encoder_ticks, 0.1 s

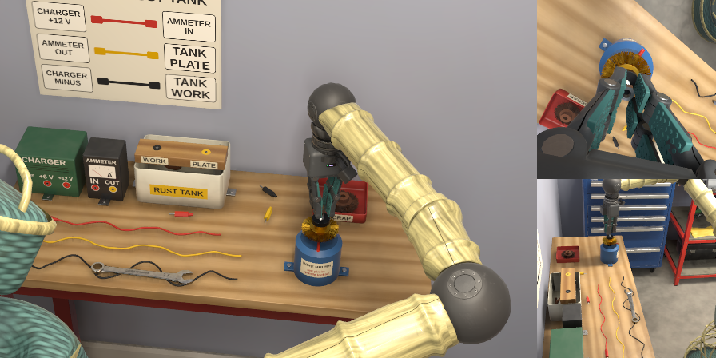R joints 135 60 56 105 -68 -92 -167, 683 -390 966, 0 1 -100, -43 90 0, 13. Torso joints 432. Camera -654 -541 2111, 76 15 -63, 22 -98 3
3588,2735,2691,3238,1273,1005,146,13,432

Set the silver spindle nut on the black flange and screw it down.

3585,2736,2690,3236,1273,1005,129,0,432
